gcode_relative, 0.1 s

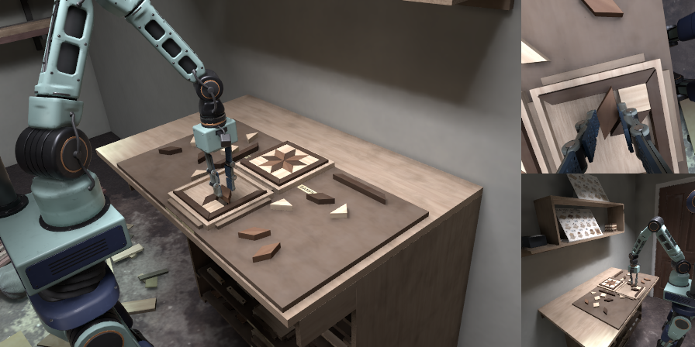R 405 0 82, -1 -2 -100, -100 -1 1, 30. Base. Camera -132 -950 736, 49 71 -50, 78 -61 -10

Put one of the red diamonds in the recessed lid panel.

G91 G1 X0.0 Y3.4 Z-0.4 A0.2 B-0.1 C-0.2 S22.2
